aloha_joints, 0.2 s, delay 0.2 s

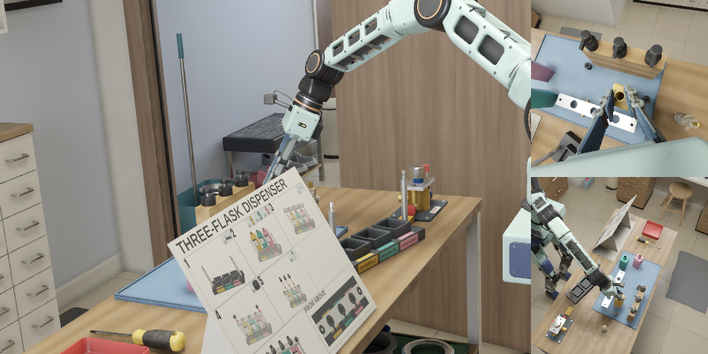R joints 40 59 21 63 9 46 -67, 709 -244 143, 42 24 -88, 51 -86 1, 23. Torso joints 438. Base. Camera -198 1443 694, 46 -84 -27, -88 -46 -8
[0.692, 1.024, 0.371, 1.092, 0.162, 0.804, -1.168, 0.16, 0.438, 0.000, 0.000, 0.000]

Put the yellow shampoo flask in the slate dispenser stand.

[0.679, 0.928, 0.340, 1.207, 0.185, 0.727, -1.059, 0.01, 0.438, 0.000, 0.000, 0.000]
